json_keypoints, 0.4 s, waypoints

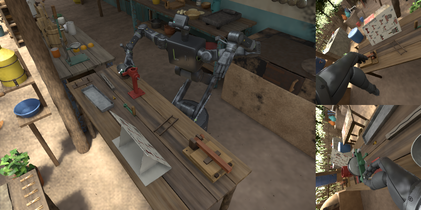R 388 -297 200, 26 96 0, 74 -20 -64, 9, tips 15 34 125, 24 58 126, 6 59 126, -10 43 56, -22 42 51. L 350 455 398, 0 0 -100, -100 0 0, 96, tips 15 12 123, 21 -106 124, 4 -106 125, -13 -107 122, -28 -104 102. Base. Camera 1452 889 1171, -56 -49 -67, -62 78 -5
{"right": {"points": [356.5, -413.3, 200.2, 377.2, -294.6, 209.9, 398.8, -300.4, 191.1], "thumb": [15.2, 34.1, 124.5], "index": [23.5, 57.9, 125.8], "middle": [6.5, 58.7, 125.8], "ring": [-10.0, 43.2, 55.7], "little": [-21.9, 41.8, 51.0]}, "left": {"points": [350.3, 454.8, 517.8, 292.4, 454.5, 397.8, 408.4, 454.7, 397.9], "thumb": [15.1, 12.0, 123.1], "index": [21.1, -105.7, 124.2], "middle": [4.0, -106.2, 125.3], "ring": [-12.5, -106.9, 121.5], "little": [-28.1, -104.4, 102.2]}, "base": [0.0, 0.0, 0.000]}

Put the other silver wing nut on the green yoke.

{"right": {"points": [358.2, -407.9, 199.9, 383.1, -290.3, 207.6, 395.7, -293.7, 192.5], "thumb": [16.2, 42.4, 122.3], "index": [22.5, 53.4, 124.5], "middle": [6.3, 54.3, 124.1], "ring": [-10.4, 42.6, 55.7], "little": [-21.1, 40.9, 51.8]}, "left": {"points": [350.0, 454.6, 518.0, 292.0, 454.3, 398.0, 408.0, 454.5, 398.1], "thumb": [15.0, 12.0, 123.1]}, "base": [-0.7, 0.2, 0.001]}
